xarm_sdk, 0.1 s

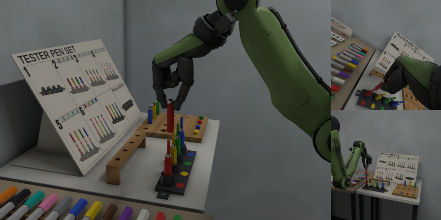R 444 -164 1040, 3 -1 -100, 100 -3 3, 3, tips 15 34 124, 16 58 126, 7 45 65, -10 42 58. Camera 269 366 1208, 31 -90 -31, -94 -34 3
arm.set_servo_cartesian([444.1, -164.0, 1039.9, 178.4, 0.3, 88.0])
arm.set_gripper_position(22)
arm.move_thumb(15.2, 33.9, 124.4)
arm.move_index(15.7, 58.2, 126.0)
arm.move_middle(6.7, 44.7, 64.7)
arm.move_ring(-9.8, 42.1, 57.6)

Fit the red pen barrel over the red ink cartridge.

arm.set_servo_cartesian([444.6, -163.2, 1037.8, 178.4, 0.3, 88.0])
arm.set_gripper_position(0)
arm.move_thumb(16.1, 42.8, 121.6)
arm.move_index(17.0, 50.1, 122.8)
arm.move_middle(6.7, 44.6, 64.5)
arm.move_ring(-9.7, 41.3, 58.2)
